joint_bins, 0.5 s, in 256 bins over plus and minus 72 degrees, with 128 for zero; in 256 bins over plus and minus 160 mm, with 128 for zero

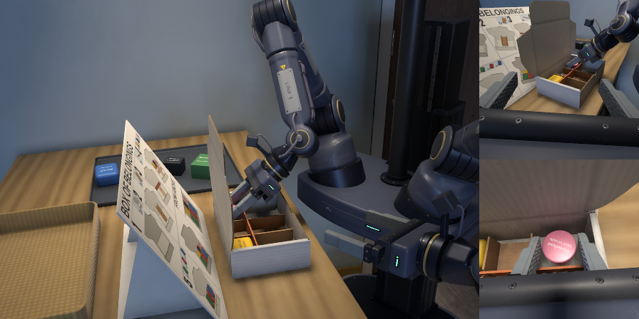R joints -26 35 5 126 -97 61 -41, 461 -142 50, 65 -40 -65, -53 -85 0, 49. L joints 34 40 13 79 51 93 49, 509 221 173, 3 -100 -7, -99 -2 -13, 110. Torso joints 388. Base. Camera 1075 589 586, -61 -69 -40, -74 67 -4

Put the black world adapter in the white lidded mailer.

126 110 132 129 141 128 109 114 128 128 128 128 128 128 128 255 128 128 128 128
